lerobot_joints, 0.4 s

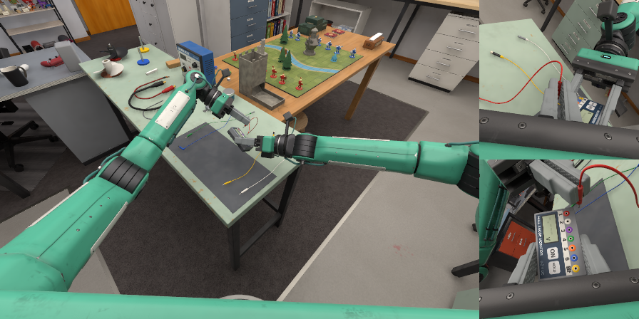R joints 77 38 -102 98 -142 -6 76, 643 10 106, 37 89 -24, 66 -44 -61, 55. L joints 59 10 -36 55 -84 91 -51, 710 0 138, -25 -84 -49, -93 7 36, 5. Torso joints 604. Camera 135 2 590, 66 2 -75, 4 -100 0
{"right_j1.pos": 76.5, "right_j2.pos": 37.8, "right_j3.pos": -102.3, "right_j4.pos": 98.0, "right_j5.pos": -142.0, "right_j6.pos": -5.6, "right_j7.pos": 75.8, "right_grip.pos": 50, "left_j1.pos": 58.9, "left_j2.pos": 9.7, "left_j3.pos": -36.0, "left_j4.pos": 55.4, "left_j5.pos": -83.8, "left_j6.pos": 91.2, "left_j7.pos": -50.7, "left_grip.pos": 5, "t1.pos": 604.5}

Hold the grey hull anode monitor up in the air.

{"right_j1.pos": 76.5, "right_j2.pos": 37.8, "right_j3.pos": -102.2, "right_j4.pos": 98.0, "right_j5.pos": -142.0, "right_j6.pos": -5.6, "right_j7.pos": 75.8, "right_grip.pos": 41, "left_j1.pos": 57.5, "left_j2.pos": 11.7, "left_j3.pos": -35.3, "left_j4.pos": 59.2, "left_j5.pos": -82.7, "left_j6.pos": 92.0, "left_j7.pos": -49.3, "left_grip.pos": 0, "t1.pos": 604.5}
